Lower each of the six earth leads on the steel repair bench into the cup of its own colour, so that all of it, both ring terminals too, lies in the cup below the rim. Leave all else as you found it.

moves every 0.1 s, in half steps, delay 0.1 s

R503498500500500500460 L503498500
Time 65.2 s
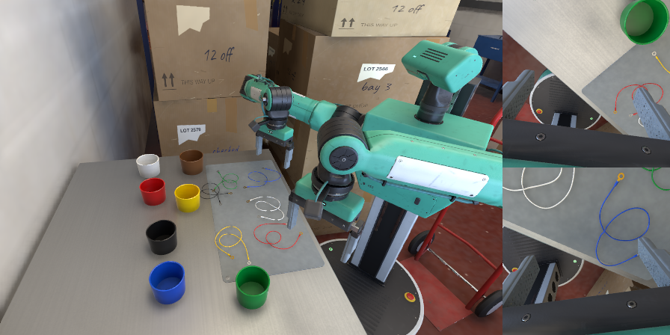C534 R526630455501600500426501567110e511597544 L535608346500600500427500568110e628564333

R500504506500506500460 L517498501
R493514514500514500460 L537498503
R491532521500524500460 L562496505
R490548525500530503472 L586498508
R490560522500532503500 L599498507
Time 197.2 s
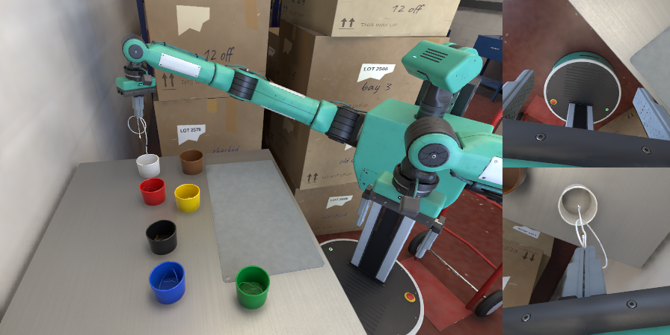C534 R411604476489599499433492426000e499581508 L573607349501600500427500568110e661561317

R510550494e498522523
R516550488
R518548487500502500500
R512546492500508500500
R503546497497522500500
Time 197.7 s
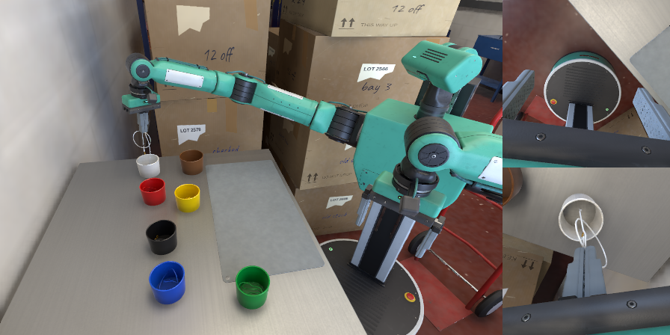C534 R413618474489599500432492427000e499588515 L573607349501600500427500568110e661561317

R500538503494554500500
R498526504492588499500
R498520504489604499500e498504494
R497520505487608500500e496502495
R498520504487608500500e499504498
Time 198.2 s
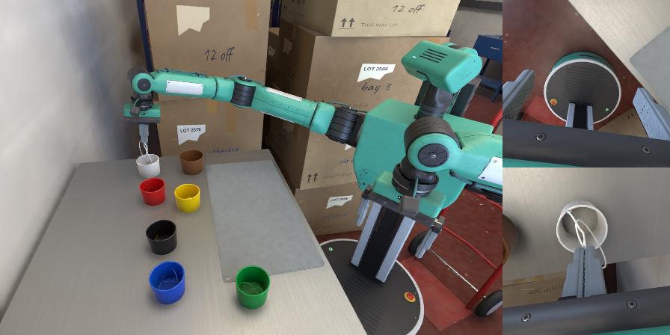C534 R412627475490599500402490485000e499592517 L573607349501600500427500568110e661561317

R500522503489606499500
R501526502487608498500
R501528502489608499500
R503528500489608499500
R503530500489608499500e499508498
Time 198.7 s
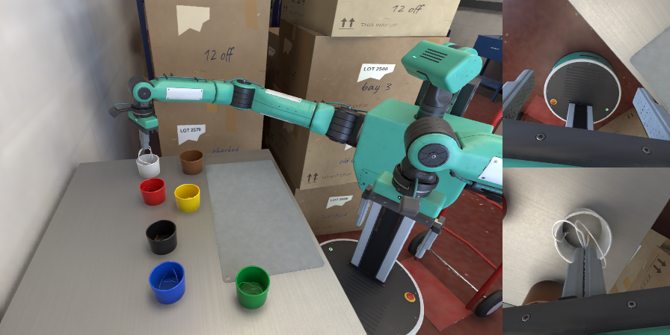C534 R411635475490599500434493575000e499594518 L573607349501600500427500568110e661561317

R503534500489608499500e499506498
R503540500489608499500e501510502
R504548499489604499500
R503552500489596499500
R503552500490576501500
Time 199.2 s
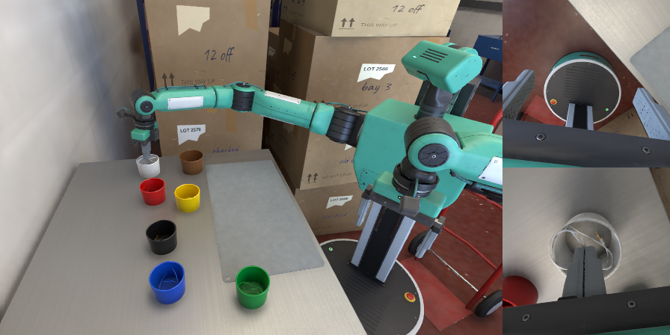C534 R411646475490600500524503597000e499597520 L573607349501600500427500568110e661561317

R503548500493552501500
R503538500497528500500
R503526500500512500514
R504512499498504501500
hold
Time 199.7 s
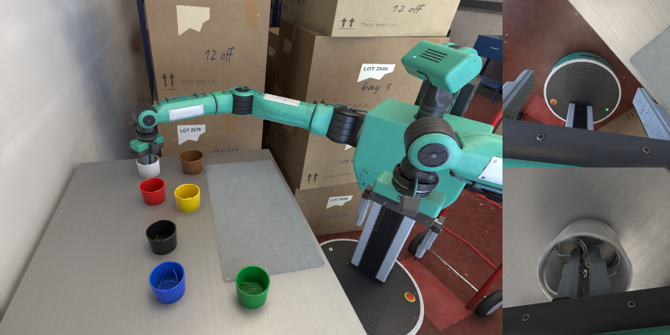C534 R411657476490600500556506583014e499602521 L573607349501600500427500568110e661561317

hold
hold
hold
hold
hold
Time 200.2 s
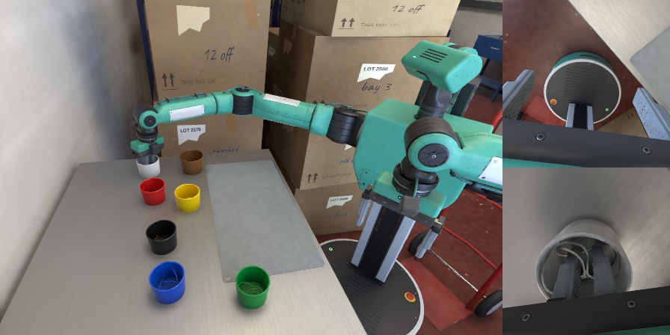C534 R412657476490599499556507583014e499602522 L573607349501600500427500568110e661561317

R506472500
R508444501
R511416501e500472494
R513404502502500499540e502466490
R513408502502500499540
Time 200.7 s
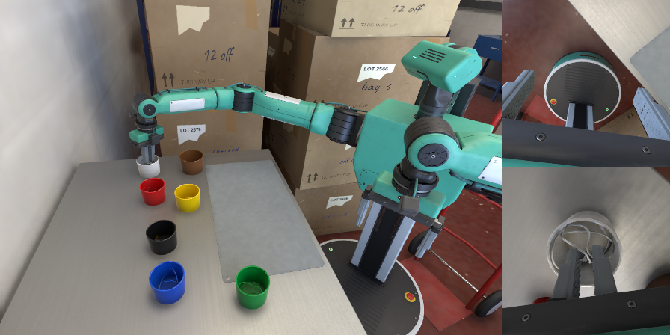C534 R412648476490599499556507583014e499599522 L573607349501600500427500568110e661561317

R511430501500500500540
R507460502500500500530
R504484502
hold
hold
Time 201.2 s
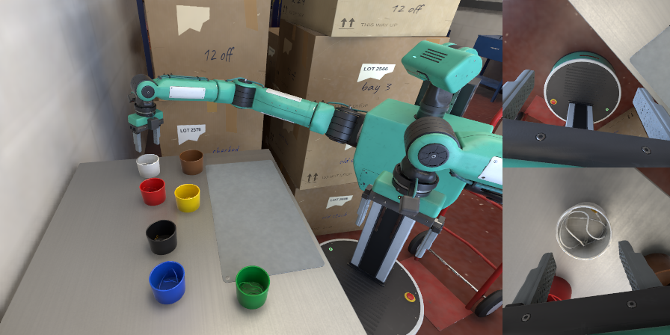C534 R414633476490600499556506583070e500595521 L573607349501600500427500568110e661561317

hold
hold
hold
hold
hold
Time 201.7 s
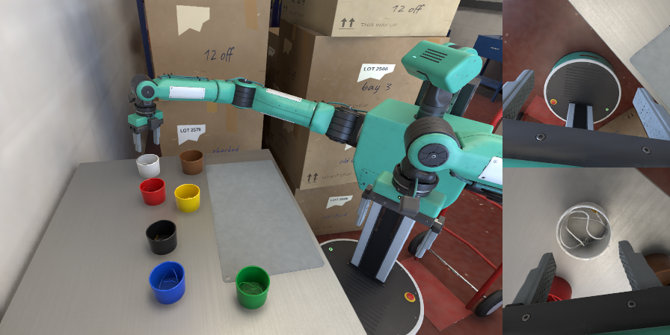C534 R414633476490600499556506583070e500595521 L573607349501600500427500568110e661561317

hold
hold
hold
R506474498500492500540
R513448494500484500500
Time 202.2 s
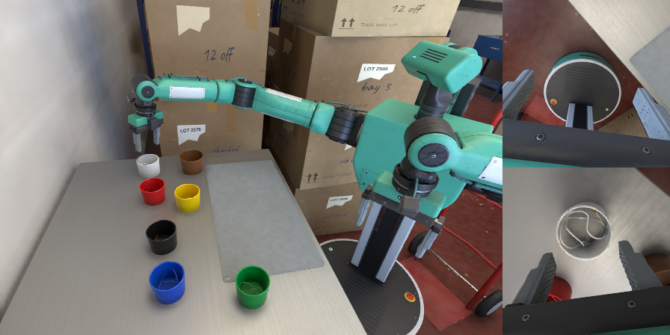C534 R414633476490600499555506583072e500595521 L573607349501600500427500568110e661561317

R531422478502478499500
R548410464503474500500
R562410452503472500500e503468492
R569418448502472499500e503468492
R574426445502470496500e502472487
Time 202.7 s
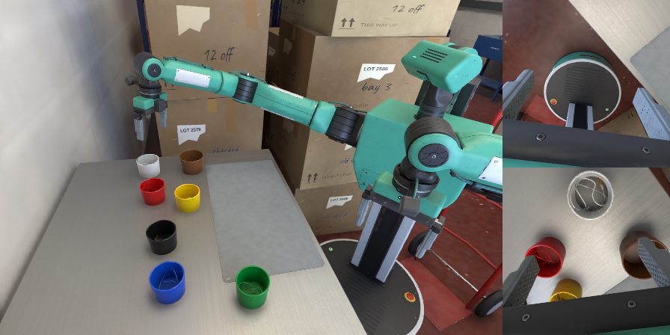C534 R424613467491600498536505593110e500589520 L573607349501600500427500568110e661561317

R577432442503470497500e500478484
R578432441502472499500e500476482
R580432439502472499500e500472476
R580432439500472497500e503462473
R580432439502472496500e511442472
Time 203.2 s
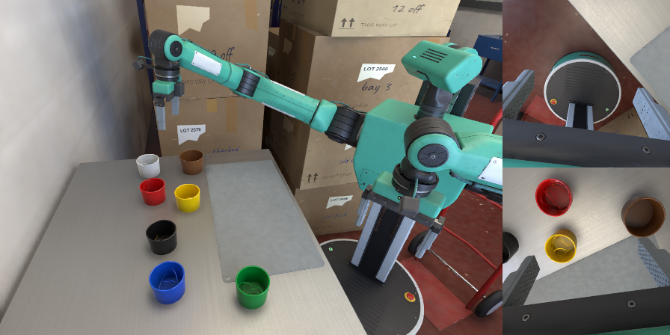C534 R444595452493600498510503599110e501582518 L573607349501600500427500568110e661561317

R578434441503472497500e518432474
R579432442502470499500e522428473
R581432441502470499500e529422470
R578432441502472499500e528426462
R578432441502472499500e522440455
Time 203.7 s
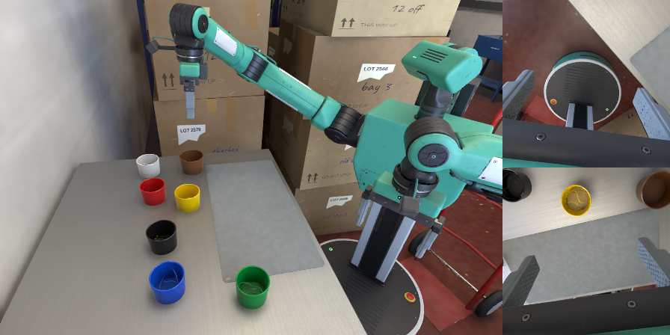C534 R464578436495600498483501599110e506565512 L573607349501600500427500568110e661561318

R578434441500472497500e522444452
R578434441500472497500e528440450
R578434441502472499500e528446444
R580434439502472499500e530450440
R580434439502472499500e540444439
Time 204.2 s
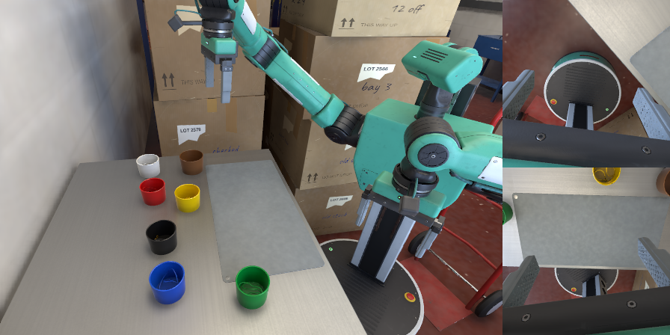C534 R484560420497600498458500591110e514549500 L573607349501600500427500568110e660561318

R578434441502472499500e550436438
R578434443502472499500e558436439
R570442450502472499500e558444442
R558452458502472499500e556454449
R542464469502476499500e546466458
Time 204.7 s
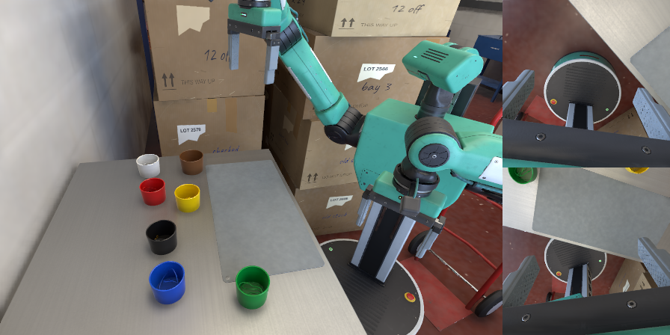C534 R502544405499600500436500577110e527533485 L573607349500600500427500568110e660561318

R530474480500482500500e535476467
R516486491e520488480
Re506496489
R501498502499500498500
hold
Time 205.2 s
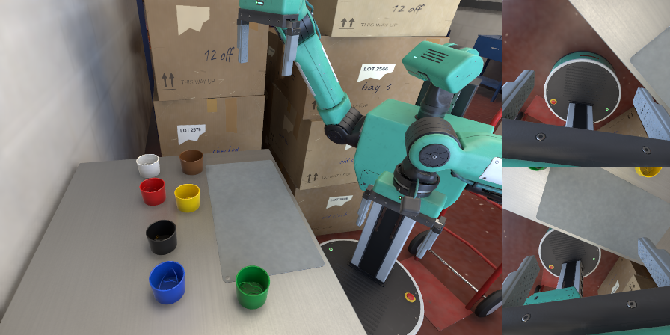C534 R507540401499600500429500570110e535527480 L573607349500600500427500568110e661561318

R501500502500500500500
hold
hold
hold
hold
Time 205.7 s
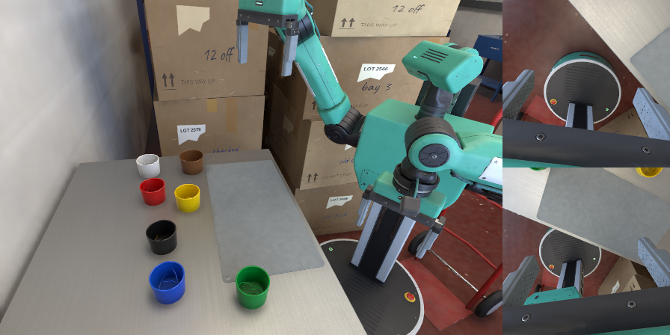C534 R507540400500600500428500570110e535527480 L573607349500600500427500568110e661561318

hold
hold
hold
hold
hold
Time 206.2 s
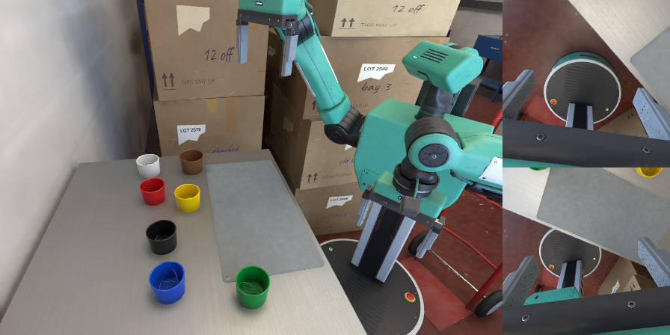C534 R507540401500600500428500570110e535527480 L573607349500600500427500568110e661561318

done
